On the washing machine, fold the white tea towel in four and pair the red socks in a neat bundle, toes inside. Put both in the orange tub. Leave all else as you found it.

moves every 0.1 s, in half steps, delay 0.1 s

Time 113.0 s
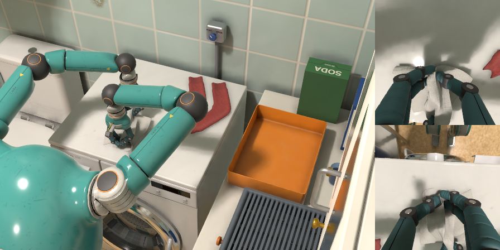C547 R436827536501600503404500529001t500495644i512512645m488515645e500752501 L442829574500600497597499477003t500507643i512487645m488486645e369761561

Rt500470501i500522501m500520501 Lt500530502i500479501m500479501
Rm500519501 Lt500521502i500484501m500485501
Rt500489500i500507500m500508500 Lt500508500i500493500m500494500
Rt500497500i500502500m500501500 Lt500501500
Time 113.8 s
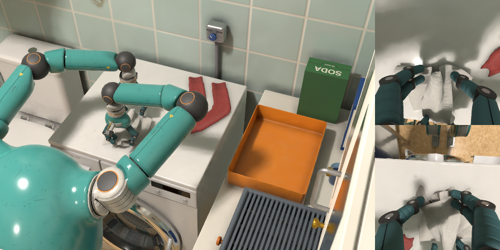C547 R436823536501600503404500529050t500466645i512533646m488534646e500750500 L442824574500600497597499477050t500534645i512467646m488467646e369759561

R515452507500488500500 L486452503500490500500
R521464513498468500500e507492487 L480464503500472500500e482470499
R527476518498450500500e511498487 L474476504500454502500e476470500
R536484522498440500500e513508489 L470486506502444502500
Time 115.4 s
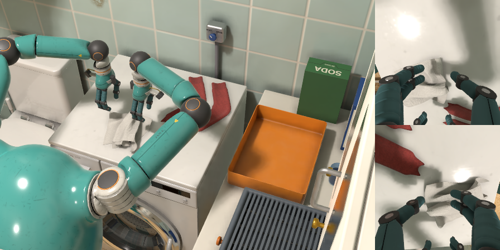C547 R455815562495600501460499409050t500466645i512533646m488534646e502758501 L422816576505600498541500591050t500534645i512467646m488467646e347745562

R500500504 L498500500500496500500
hold
hold
R502518504t500504500i500496500m500496500 L504520496500496500500t500496500i500504500m500504500
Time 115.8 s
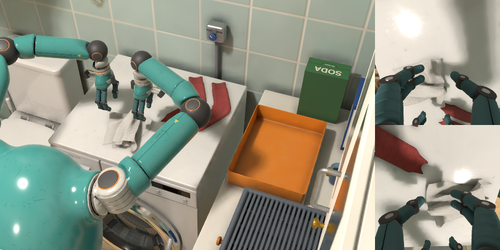C547 R455815563495600502463500407050t500466645i512533646m488534646e502759501 L422816576505600498538500593050t500534645i512467646m488467646e347745562

R504538506t500505500 L509540491500490500500t500495500
R505554510500500498500i500496500m500495500e497516508 L513552487500488502500i500504500m500504500
R505554510t500503500m500497500e497518508 L515552489500486500500t500497500
R503544508t500510498i500493499m500493499 L509544491500490500500t500490498i500508499m500508499
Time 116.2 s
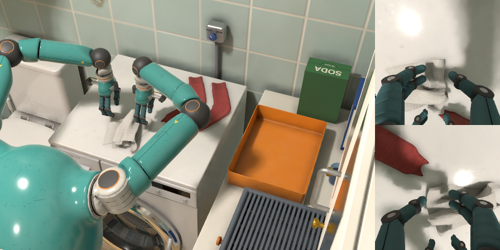C547 R456824564496600502463500407042t500470645i512529646m488529646e502761502 L424825574504600498531500595042t500530645i512470646m488471646e349748563

R502532504t500503500i500498500m500498500 L506532496500496500500t500497500i500502500m500502500
R502528502t500498500i500500501m500501500 L502526498t500502501m500499501
R500524500t500495501i500502501 L500526498t500505501m500497501
R500514500
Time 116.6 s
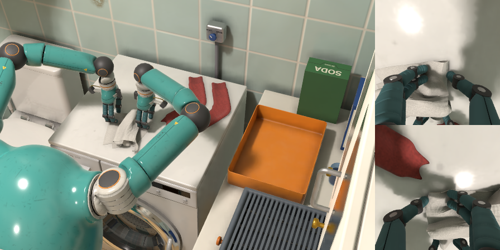C547 R456831565496600502463500407036t500473645i512527646m488527646e502765503 L425832574504600498528500596037t500527645i512473646m488473647e351752564

L500508500i500498501
Ri500502501m500501501
Ri500503501
Rt500504500i500497501m500497501 Lt500496500i500502501m500503500
R500510500t500505500i500496501m500496501 L500510500t500495500i500503501m500504500
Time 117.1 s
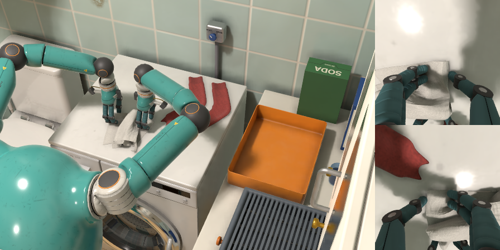C547 R456831565496600502463500407038t500471645i512526646m488527646e502766504 L425832573505600498528500596038t500529645i512474646m488473646e351752564

Rt500505500m500495500 Lt500495500m500504500
Rt500505500i500496500m500495500 Lt500495500i500503501m500504500
Rt500505500i500496500m500495500 Lt500495500i500503501m500504500
Rt500505500i500496500m500495500 Lt500495500m500504500
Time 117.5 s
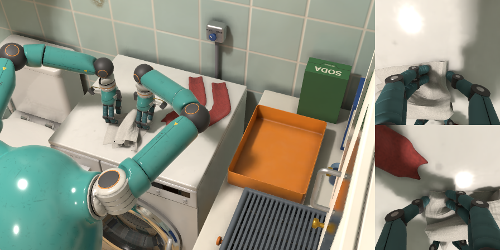C547 R456831565495600502463500407029t500476646i512523646m488523647e502766504 L425832573504600498528501596030t500524646i512477645m488477646e351752564

Rt500505500i500496501m500495500 Lt500495500i500503501m500504500
Rt500505500i500496501m500495500 Lt500494499m500504500
Rt500506500m500495500 Lt500494499i500503501m500504500
Rt500506499i500496500m500495500 Lt500494499i500503501m500504500
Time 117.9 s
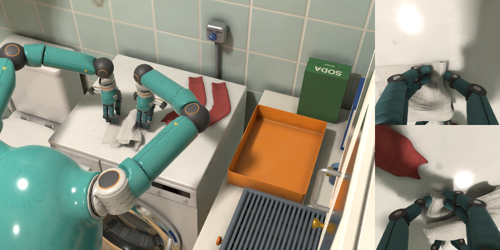C547 R456831565495600502463500407020t500481646i512519646m488519647e502766504 L425832573505600498528501596022t500519646i512480645m488480646e351752564

Rt500506499i500496500m500495500 L500510504t500495500m500504500
Rt500506500i500496501m500495500 Lt500496500i500503501m500504500
Rm500499500 Lt500496500m500504500
Rt500500499i500496501 Lt500495500i500503501m500504500
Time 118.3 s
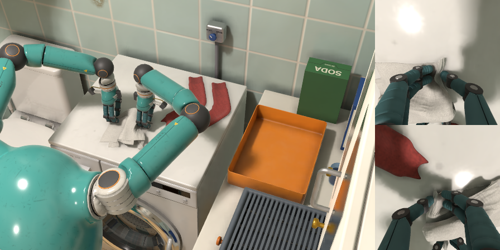C547 R456831565495600502463500407013t500486646i512514646m488517647e502766504 L425832573505600498528501596013t500513645i512484645m488483646e351752564

Ri500495500m500500499 Lt500495500m500504500
Rt500503499i500499500m500499500 Lt500495500i500502501m500504500
Rt500515495i500492497m500491497 Lt500495500i500502501m500504500
Rt500526488i500484493m500482493 L500512504i500503501m500505500
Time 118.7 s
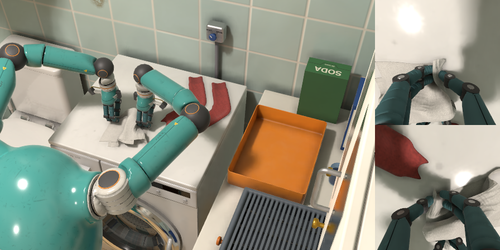C547 R456831565496600502463500407011t500486646i512512646m488517646e502766504 L425832573505600498528500596006t500509646i512487646m488485647e351752564

Rt500531481i500478489m500477489 Lt500499499m500501500
Rm500479490 Lt500491496i500504499m500506498
Lt500479489i500512495m500515494
Rt500526484m500480491 Lt500470481i500520490m500523489
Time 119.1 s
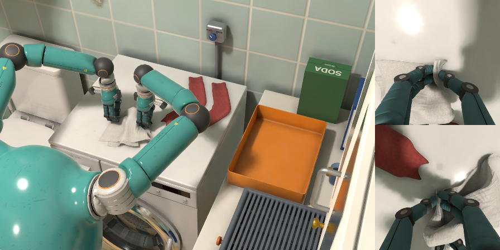C547 R456831565496600502463501407000t500493644i512508644m488512645e502766504 L425832573505600498528500596005t500509646i512488646m488485647e351752564

Lt500468479i500522489m500525488
hold
L498510502500500500500t500471481i500521490
hold
L498508502
R500490498 L494492500
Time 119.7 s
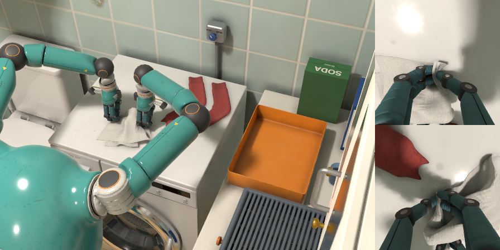C547 R456831565496600502463501407000t500493644i512508644m488512645e502766504 L425832573505600498528500596000t500505645i512489645m488489645e351752564

R498472494 L488474501
R495454492 L486456499t500472481e479472493
R493450488 L482448497e475468492
R491446485 L474444498500504502500e471470492
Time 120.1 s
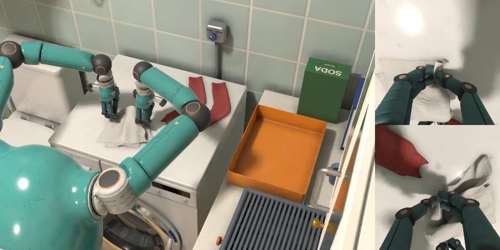C547 R456825564496600502463500407000t500493644i512509645m488511644e502762502 L422826573505600498528500596000t500505645i512489645m488489645e347747563

R491446483498500498500 L466444498500508502500e465468490
R488442479 L460442495500512504500
R486438473498500496500e497462488 L455438493500512504500
R484438467e495462490 L455440489500510504500
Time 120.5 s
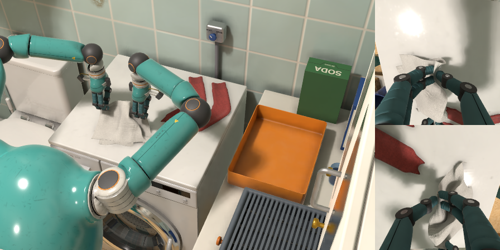C547 R453813559497600502463500407000t500493644i512509645m488511644e502755500 L415813572503600499534500594000t500505645i512489645m488489645e339741561

R481442465498500496500e495466490 L455442485
R479444465e497468488 L459444481502502504500
R479448463498500498500e497470488 L460450477
R482456467 L466456478
